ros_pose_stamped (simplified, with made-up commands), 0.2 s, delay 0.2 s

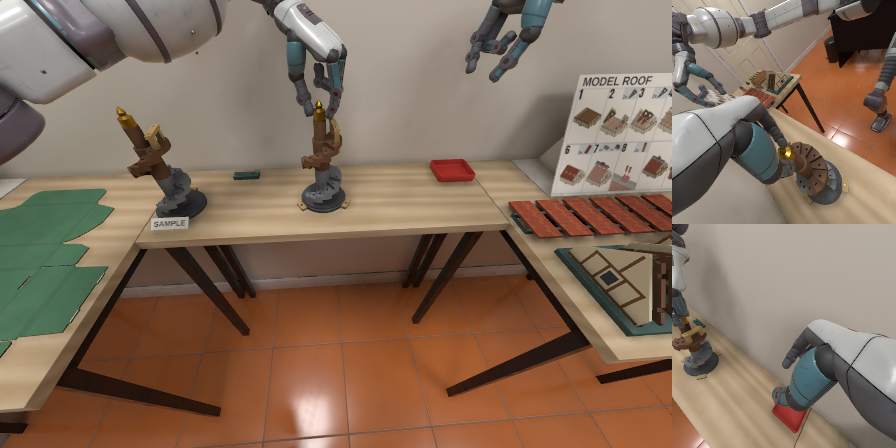R 789 -344 305, -10 27 -96, 94 34 0, 22, tips 21 28 153, 23 88 155, 9 54 93. L 761 -5 243, -2 -1 -100, 43 90 -2, 14, tips 22 -34 153, 23 -80 154, 9 -56 78. Base. Camera 256 -6 434, 68 -4 -73, -6 -100 0
right_pose: {position: {x: 0.7890, y: -0.3438, z: 0.3053}, orientation: {x: -0.570, y: -0.808, z: -0.084, w: 0.121}}
right_gripper: {position: 0.0223}
right_thumb: {thumb_x: 0.0209, thumb_y: 0.0285, thumb_z: 0.1529}
right_index: {index_x: 0.0225, index_y: 0.0884, index_z: 0.1548}
right_middle: {middle_x: 0.0087, middle_y: 0.0539, middle_z: 0.0932}
left_pose: {position: {x: 0.7608, y: -0.0054, z: 0.2434}, orientation: {x: -0.221, y: -0.975, z: 0.009, w: 0.008}}
left_gripper: {position: 0.0137}
left_thumb: {thumb_x: 0.0219, thumb_y: -0.0337, thumb_z: 0.1532}
left_index: {index_x: 0.0233, index_y: -0.0796, index_z: 0.1543}
left_middle: {middle_x: 0.0088, middle_y: -0.0559, middle_z: 0.0785}
base: {forward: 0.0000, left: 0.0000, turn_left: 0.000}

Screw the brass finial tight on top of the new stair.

right_pose: {position: {x: 0.7884, y: -0.3435, z: 0.3056}, orientation: {x: -0.570, y: -0.808, z: -0.084, w: 0.121}}
right_thumb: {thumb_x: 0.0210, thumb_y: 0.0291, thumb_z: 0.1529}
right_index: {index_x: 0.0223, index_y: 0.0879, index_z: 0.1544}
right_middle: {middle_x: 0.0087, middle_y: 0.0545, middle_z: 0.0926}
left_pose: {position: {x: 0.7610, y: -0.0038, z: 0.2437}, orientation: {x: 0.131, y: -0.991, z: 0.009, w: 0.000}}
left_gripper: {position: 0.0214}
left_thumb: {thumb_x: 0.0220, thumb_y: -0.0295, thumb_z: 0.1531}
left_index: {index_x: 0.0227, index_y: -0.0859, index_z: 0.1543}
left_middle: {middle_x: 0.0088, middle_y: -0.0551, middle_z: 0.0872}
base: {forward: -0.0001, left: 0.0000, turn_left: 0.000}
